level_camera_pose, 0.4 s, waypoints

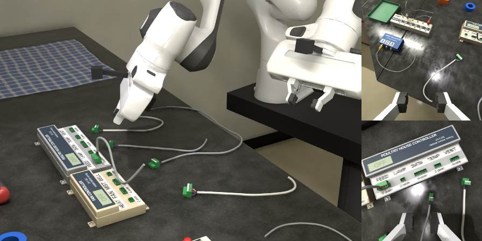R -152 506 1136, -54 84 -7, -10 2 99, 21. L 228 397 943, -45 71 -55, -77 0 64, 38. Camera 598, -1 42 91, 100 2 0
R462627534446584493490502599021 L557599486455571445423500564038

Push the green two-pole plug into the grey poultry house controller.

R459635539451587501502500600021
